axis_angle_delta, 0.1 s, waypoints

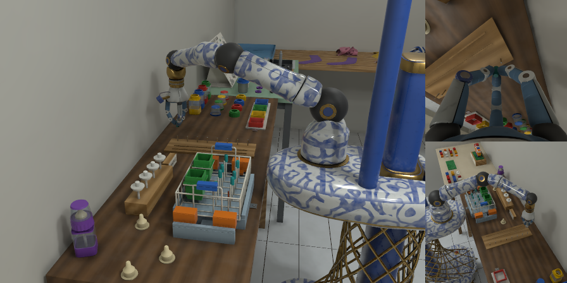R 628 -239 104, 1 0 -100, 54 -84 0, 6, tips 0 -12 147, 10 6 146, -8 6 147. Base. Camera 121 1182 686, 23 -88 -41, -97 -24 -1

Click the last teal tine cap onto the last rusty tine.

position: -7.6 12.1 3.5; rotation: 0.26 0.63 0.73 0.8; gripper: 0.0; thumb: 0.0 1.2 -0.6; index: -1.2 -0.7 -0.7; middle: 1.4 -1.0 -0.9
base: 0.0 0.0 -0.1
